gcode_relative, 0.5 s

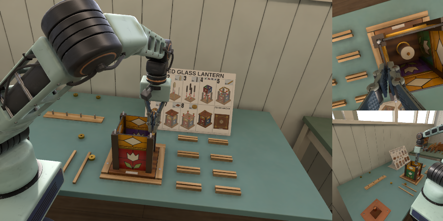R 301 -343 180, 1 1 -100, -1 100 1, 3. Base. Camera -375 -400 657, 86 2 -51, 7 -99 8

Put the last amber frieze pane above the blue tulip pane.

G91 G1 X0.2 Y-0.3 Z-3.2 A-0.1 B0.3 C0.0 S18.9
